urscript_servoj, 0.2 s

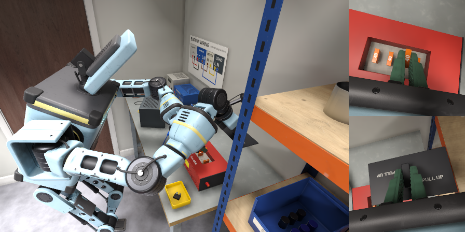R joints 115 25 -56 75 -119 84 25, 707 -152 328, 62 21 -76, 31 -95 -1, 13. L joints 123 -4 -105 75 -120 85 103, 615 -39 132, 61 23 -76, 33 -94 -1, 8. Torso joints 409. Base. Camera 429 -725 746, 5 85 -52, 100 -4 2
servoj([2.0082, 0.4326, -0.9827, 1.3110, -2.0778, 1.4744, 0.4296]) # right
rq_move(225) # right
servoj([2.1506, -0.0660, -1.8239, 1.3147, -2.0932, 1.4881, 1.7896]) # left
rq_move(236) # left
set_torso([0.409])
set_base([0.000, 0.000, 0.0000])

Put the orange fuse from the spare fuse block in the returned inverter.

servoj([2.0079, 0.4338, -0.9822, 1.3127, -2.0776, 1.4745, 0.4300]) # right
rq_move(255) # right
servoj([2.1118, -0.0695, -1.8492, 1.3109, -2.1279, 1.4556, 1.8009]) # left
rq_move(255) # left
set_base([0.000, 0.000, -0.0002])
